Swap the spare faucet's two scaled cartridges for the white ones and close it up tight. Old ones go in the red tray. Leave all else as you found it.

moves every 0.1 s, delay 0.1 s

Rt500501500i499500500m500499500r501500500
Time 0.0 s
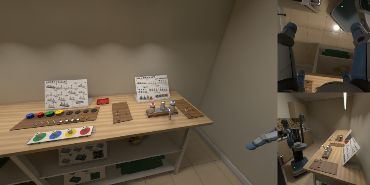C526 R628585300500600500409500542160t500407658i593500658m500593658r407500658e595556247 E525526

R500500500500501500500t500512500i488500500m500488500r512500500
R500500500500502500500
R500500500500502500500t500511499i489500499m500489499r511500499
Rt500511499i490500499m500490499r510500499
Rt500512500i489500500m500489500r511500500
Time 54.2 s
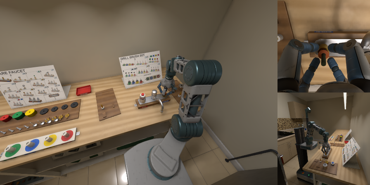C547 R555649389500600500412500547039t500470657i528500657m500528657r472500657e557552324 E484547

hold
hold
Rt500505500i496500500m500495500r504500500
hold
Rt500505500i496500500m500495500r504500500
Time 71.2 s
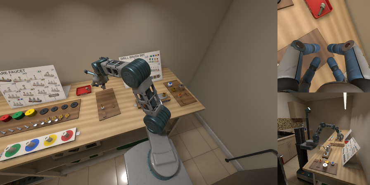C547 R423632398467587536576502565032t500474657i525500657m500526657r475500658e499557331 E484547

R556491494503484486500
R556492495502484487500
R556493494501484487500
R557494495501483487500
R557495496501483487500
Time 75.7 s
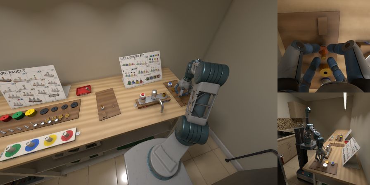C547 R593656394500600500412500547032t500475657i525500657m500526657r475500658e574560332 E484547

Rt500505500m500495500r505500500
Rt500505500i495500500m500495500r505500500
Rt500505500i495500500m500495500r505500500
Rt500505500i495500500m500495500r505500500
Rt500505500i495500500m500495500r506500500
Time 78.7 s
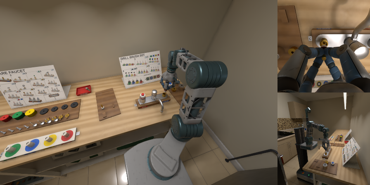C547 R555634389500600500412500547004t500489657i512500657m500512657r489500657e558551319 E484547

hold
hold
hold
R500506500
R500512500
R500515500
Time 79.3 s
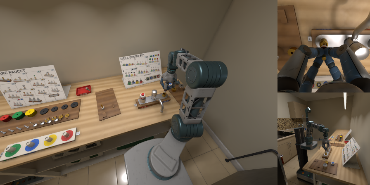C547 R555635389500600500412500547004t500489657i512500657m500512657r489500657e558551320 E484547

R500514500
R500512500
R500510500
R500509500
R500508500
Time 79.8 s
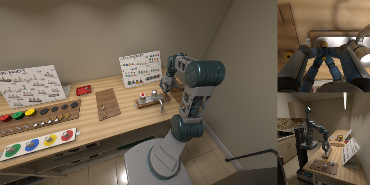C547 R555642389500600500412500547004t500489657i512500657m500512657r489500657e558551322 E484547

R500505500
hold
hold
R500501500500498500500t500507496i489500494m500489494r511500494
R500500500500497500500t500502499i496500498m500496498r504500498
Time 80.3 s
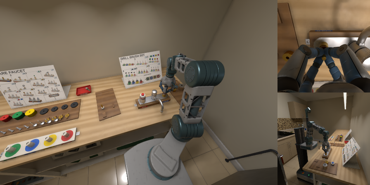C547 R555644390500600500412500547004t500489657i512500657m500512657r489500657e558552323 E484547

R500500500500497500500t500499500i501500500m500501500r499500500
R500500500500497500500t500497500i503500500m500503500r497500500
R500497500t500495500i505500500m500505500r495500500
R500492500t500483499i518500499m500517499r482500499
R500483500500502500500t500478500i521500500m500521500r478500500
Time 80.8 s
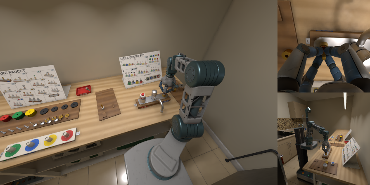C547 R555642389500600500410500543019t500481657i519500657m500519657r481500658e558551322 E484547

R502476502500505500500t500483500m500517500
R513477510r491500500
R525482520m500503500
R536492530
R542501535
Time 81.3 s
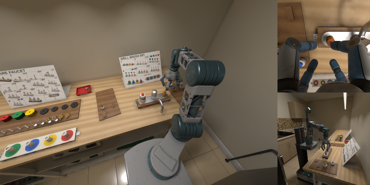C547 R564633397500600500411500547053t500464657i536500657m500536657r464500657e560553327 E484547

R543511536
R541520534
R535530528
R527537521e516523524
R515531512
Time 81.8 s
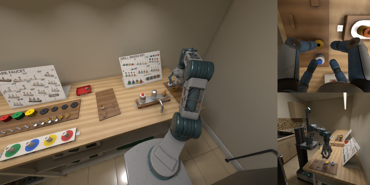C547 R583642412499600499411500546053t500464657i536500657m500536657r464500657e566562342 E484547

R506521505
hold
R500503500
hold
hold
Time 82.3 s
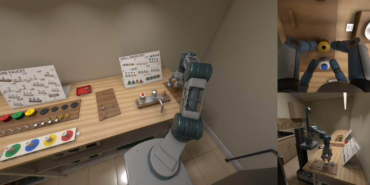C547 R585650414500600500411500547053t500464657i536500657m500536657r464500657e569567346 E484547

R499514500
R499528500
R499533500
R500527500
R500516500
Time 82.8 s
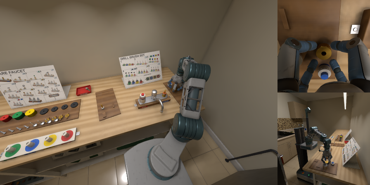C547 R585660414500600500412500547053t500464657i536500657m500536657r464500657e570569348 E484547

hold
R499500500
hold
Rt500504500i496500500m500495500r505500500
hold
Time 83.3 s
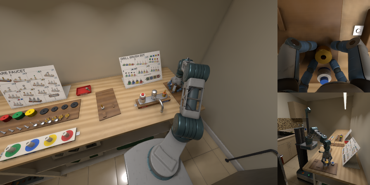C547 R585663414500600500412500547052t500464657i536500657m500536657r464500657e570570349 E484547

Rt500504500i496500500m500495500r505500500
Rt500504500i496500500m500495500r505500500
Rt500504500i496500500m500495500r505500500
Rt500504500i496500500m500495500r505500500
Rt500504500i496500500m500495500r501500500
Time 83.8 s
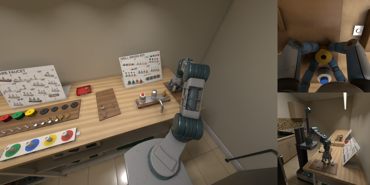C547 R585663414500600500412500547038t500471657i529500657m500528658r472500658e570570349 E484547

Rt500499500i496500500m500501500r499500500
Rt500504498i494500498m500492497r508500497
Rt500513494i481500491m500479490r523500490
R500499500t500519491i474500486m500471485r530500485
R500490500500501500500
R500480500t500517493r527500486
R500472500
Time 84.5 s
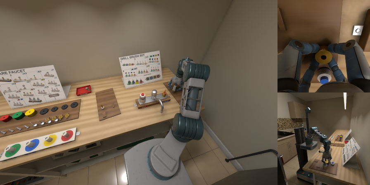C547 R585662414500600500412500547033t500473656i526500657m500526657r474500657e570570348 E484547

R500466500500497500500t500518492i474500486m500471484r529500484
R496459496500481500500t500520490i470500483m500468481r532500481
R490455492500465500500t500522488i467500480m500465478r536500478
R481458485500457500500t500523488i465500479m500463477r537500477
R474466479499455500500
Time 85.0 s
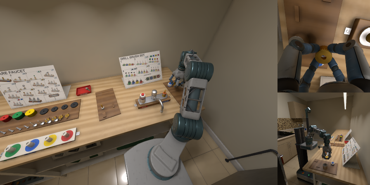C547 R582640412500600501401500515033t500474656i526500656m500526657r474500657e567562340 E484547

R467475473499454500500
R464482471500455500500
R462489469500455500500e493487468
R462495469499456500500
R466505472499459500500
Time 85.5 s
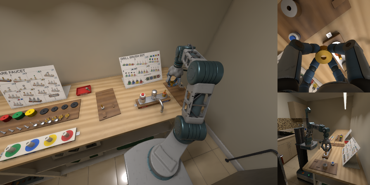C547 R566630399500600501417501444033t500474656i526500656m500526657r474500657e563555327 E484547

R472513479499465500500
R484522488499479500500
R495526496
R500519499
hold
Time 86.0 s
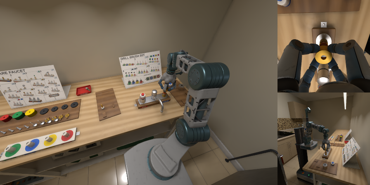C547 R555638390501600500454500411033t500474656i526500656m500526657r474500657e561553321 E484547

hold
hold
hold
hold
R500503500
R500506501
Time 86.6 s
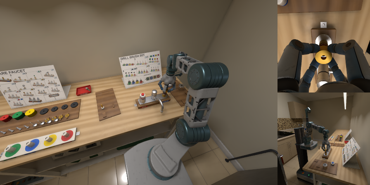C547 R555640389500600500453500412033t500474656i526500656m500526657r474500657e561553321 E484547

R500508500500500501500
R500507500
R500504499
R500501500
R500500500
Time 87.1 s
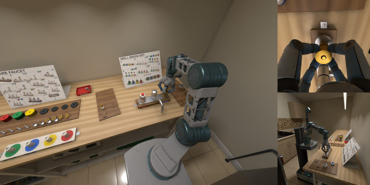C547 R555643389500600500453500412033t500474656i526500656m500526657r474500657e561553322 E484547

hold
R500501500
R500507500
R500514500
R500513500
R499509500
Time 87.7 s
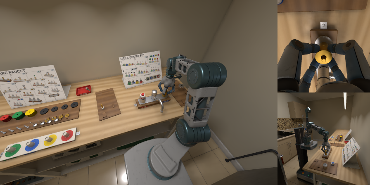C547 R555646390500600500453500412033t500474656i526500656m500526657r474500657e561554323 E484547

R499506499
R500505500
R500503500
hold
hold
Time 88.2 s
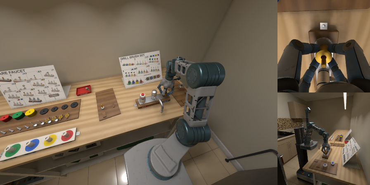C547 R555650390499600500453500412033t500473656i526500656m500525657r474500657e561555324 E484547

R500501500500524499500
R499501500500548499500t500522489i465500478m499463476
R500501500500560500500m499463476
R500501500500561500500m499463477
R500501500500561500500m499463477e499499500
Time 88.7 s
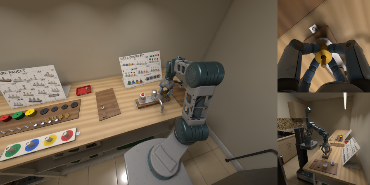C547 R555650390500600500405500469033t500473656i526500656m500525657r474500657e560554325 E484547

R500501500500561500500m499463477
R500501500500561500500m499463477
R500501500499561500500m499463477
R500501500499560500500m499463477
R499501499500560500500m499463477
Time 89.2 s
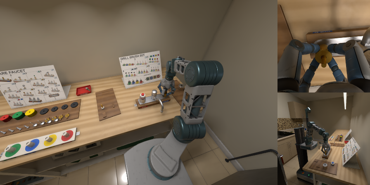C547 R555650390500600501423499563033t500473656i526500656m500525657r474500657e559553325 E484547

R499501499500561500500m499463477e498499501
R499501499499561501500m499463477
R499501499499560501500t500522490m499463477
R499501499499560500500m498463477
R499501499500560500500m498463477
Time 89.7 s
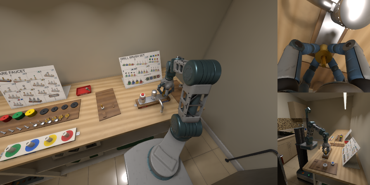C547 R555650390500600501522499598033t500473656i526500656m500525657r474500657e557552325 E484547

R499501499500560501500m498463477
R499501500500560501500m498463477
R499501500500560501500m498463477e496500501
R499501500500560501500m498463477
R499501500500560501500m498463477
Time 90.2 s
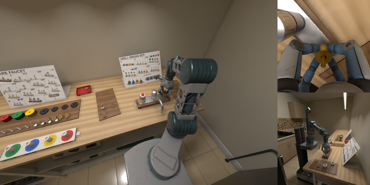C547 R555650390500600500597500525033t500473656i526500656m500525657r474500657e554551326 E484547

R499501500500561500500m498463477
R499501500500561500500m498463477
R499501500500560500500m498463476e494499501
R499501500501556500500m498463476
R499501500501536500500m498463476
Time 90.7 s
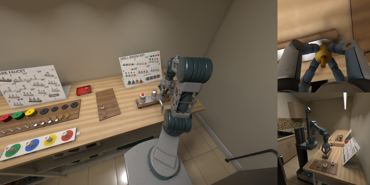C547 R555650390500600500566500425033t500473656i526500656m500525657r474500657e550551326 E484547

R499501500500514500500m498463477
Rm498463477
Rm498463477
Rt500517492i473500485m498471484r529500484
R499501500500498500500t500506498i490500496m499490496r510500496
R499501500500496500500t500499500i501500500m500501500r499500500
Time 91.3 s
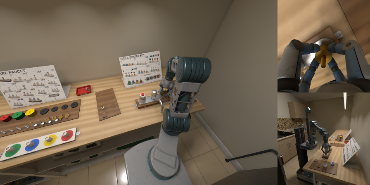C547 R555650390500600500548500412033t500473656i526500656m500526657r474500657e549551326 E484547

R499501500500496500500t500497500i503500500m500503500r497500500
R499501500500492500500t500495500i504500500m500504500r495500500
R500501501501473500500
R501499501501453500500t500499500
R501498500500443500500r499500500
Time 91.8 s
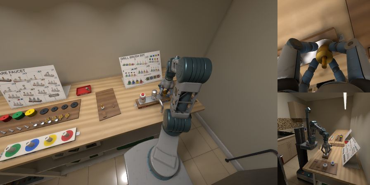C547 R555650390500600500571500430044t500468657i531500657m500531657r469500657e549551326 E484547

R500499500500441500500t500501500i501500500m500502500r498500500
R500499500500441500500t500499500m500503500
R501499500500441500500t500498501i502500501r498500500e510502499
R500500500500441500500
R500500500500441500500m500501500
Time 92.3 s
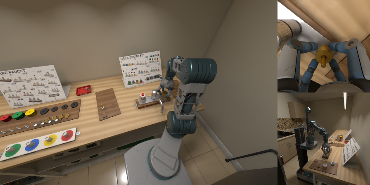C547 R555650390500600500596500529047t500467657i533500657m500533657r467500657e553551326 E484547

R500500500500441500500t500499500i501500500
R500500500500441500500
R500500500500441500500
R500500500500441500500
R500500500500441500500
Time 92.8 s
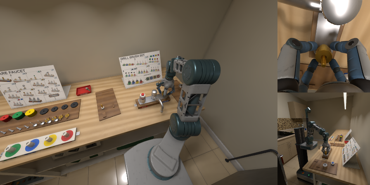C547 R555650390500600500509500600049t500466657i534500658m500534657r466500657e557552325 E484547

R500500500500441500500
R500500500500441500500
R500500500500441500500
R500500500500442500500e506503498
R500500500501441500500
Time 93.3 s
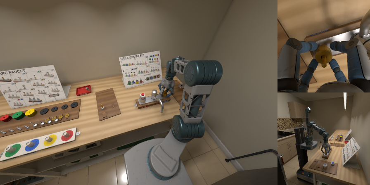C547 R555650390500600500423500563049t500466657i534500658m500534657r466500657e558553325 E484547

R500500500501441500500
R499500500500441499500
R499500500500441499500
R500500500500441500500
R501500500500441500500
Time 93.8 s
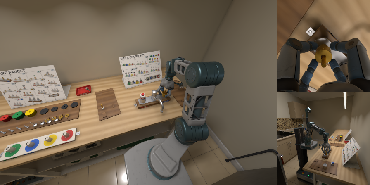C547 R555650390500600500408500462049t500466657i534500658m500534657r466500657e560554324 E484547

R500500500500445500500
R499500500500465500500
hold
hold
hold
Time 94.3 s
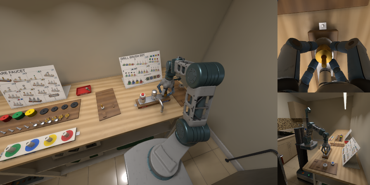C547 R555650390500600500448500414049t500466657i534500658m500534657r466500657e561554324 E484547

R500500500501502500500t500505500i495500500m500495500r505500500
R500500500501503500500
R500500500500503500500t500505500i495500500m500495500
R500500500500504500500t500505500i495500500m500495500r505500500
R500500500500504500500t500505500i495500500m500495500r505500500
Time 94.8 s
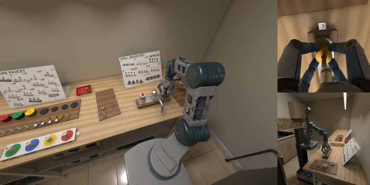C547 R555650390500600500445500416039t500471657i529500658m500529657r471500657e561554324 E484547

R500500500500507500500t500499500i499500500m500499500r505500500
R500500500500526500500t500505498i492500497m500493497r506500497
R500500500500546500500t500515493i478500489m500478489r521500490e501500500
R500500500500557500500t500523489i466500481m500467482r531500482
R500500499500559500500t500525486i462500476m500463477r536500477
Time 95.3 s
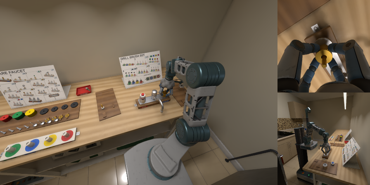C547 R555650390500600501413500451034t500474657i527500657m500527657r474500657e561554324 E484547

R500499500500559501500i463500477
R500499500500559501500t500524487r535500478
R499499500500559500500
R499499500499559500500
R499499500500558501500
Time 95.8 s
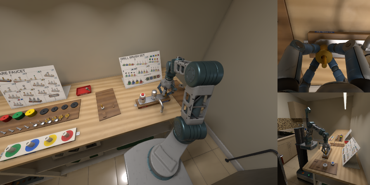C547 R555650390500600500416500554033t500474656i527500657m500526657r475500657e559553325 E484547

R499499500500558500500
R499499500500559500500
R499499500500559500500e498500500
R499499500500559501500
R499499500500559501500
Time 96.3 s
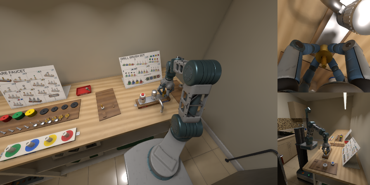C547 R555650390500600500507500600033t500474656i527500657m500526657r475500657e557552325 E484547

R499499501500559500500
R499499501500559500500
R499499501500559500500
R500499501500558500500
R500499501501558500500
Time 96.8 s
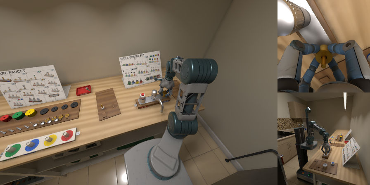C547 R555650390500600500591500541033t500474656i527500657m500526657r475500657e554551326 E484547

R500499501501559500500e496499499
R500499501501559500500
R500499501500559500500
R500499501500559500500
R500499501501555500500
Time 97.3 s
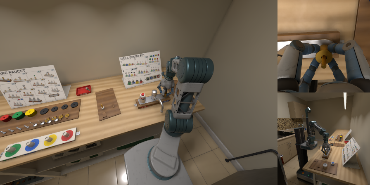C547 R555650390500600500580500440033t500475656i527500657m500526657r475500657e551551326 E484547

R500499500501535500500
R500499500500514500500
R500499500500502500500
Rt500518492i470500484m500470484r529500484
Rt500512495i479500490m500479490r520500490
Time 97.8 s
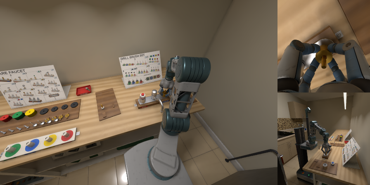C547 R555650390500600500548500412033t500474656i527500657m500526657r475500657e548550327 E484547

R500499500500498500500t500504498i493500497m500493497r507500497
R500499500500497500500t500499500i501500500m500501500r499500500
R500499500500497500500t500497500i503500500m500503500r497500500
R500499500500493500500t500496500i504500500m500504500r495500500
R501500500500474500500t500494500i505500500m500506500r494500500
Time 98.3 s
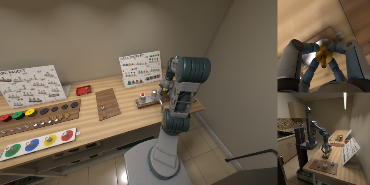C547 R555650390500600500552500414039t500471657i530500658m500529657r472500657e548550326 E484547

R501500500500453500500e510501498
R500500500500443500500m500503500
R500500500500441500500
R500500500500441500500
R500500500500441500500
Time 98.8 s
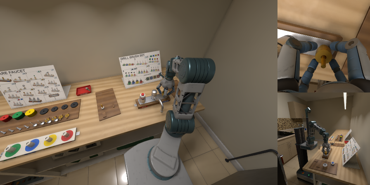C547 R555650390500600500599500486049t500466657i534500658m500534657r466500657e552551326 E484547

R500500499500441500500
R500500500500441500500
R500500500500441500500
R500500500500441500500
R500500500500441500500e509502499
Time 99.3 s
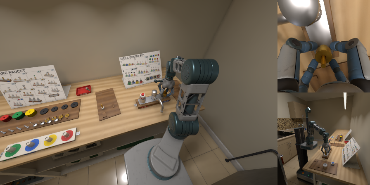C547 R555650390500600500559500581049t500466657i534500658m500534657r466500657e555552325 E484547

R500500500500442500500
R501500500500442500500
R500500500500441500500
R499500500500441499500
R500499500500441499500
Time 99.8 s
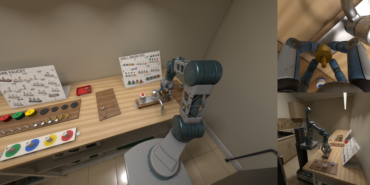C547 R555650390500600500448500585049t500466657i534500658m500534657r466500657e558553325 E484547

R500499500500441500500
R500500500500441500500
R500500500500441500500
R500500500500441500500
R500500500500442500500
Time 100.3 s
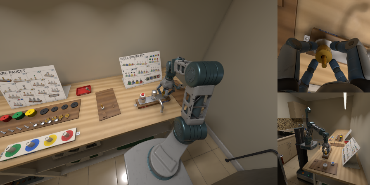C547 R555650390500600500400500505049t500466657i534500658m500534657r466500657e560554325 E484547

R500500500500442500500
R499500500501441499500e504504498
R500500500501445499500
R501500499500465500500
R500500500
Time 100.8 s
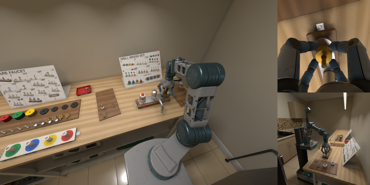C547 R555650390500600500443500418049t500466657i534500658m500534657r466500657e561555324 E484547

R499500500500498500500
hold
R500500500
Rt500504500i495500500m500495500r504500500
R500500500500502500500
